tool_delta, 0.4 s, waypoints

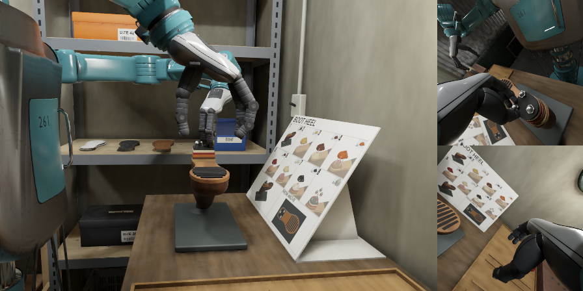R -8 47 484, 0 100 0, 99 0 14, 69, tips 15 5 124, 21 89 126, 4 89 125. L -19 112 819, 0 100 1, 23 -1 97, 13, tips 14 -31 124, 24 -59 125, 6 -59 124. Base. Camera 314, 0 15 99, 100 -2 0

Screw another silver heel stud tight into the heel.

R500500500t501500500i500500500m500499500 L500500500501500406506t500502499i500496500m500497500
